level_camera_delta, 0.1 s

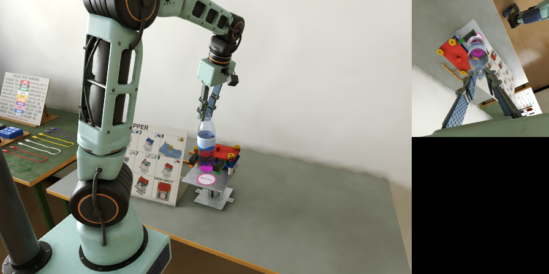R 0 342 828, -20 96 21, -69 1 -72, 25. Base. Camera 743, 0 46 89, 100 0 0

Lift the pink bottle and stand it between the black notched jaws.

R500504500500500500495 B500500500
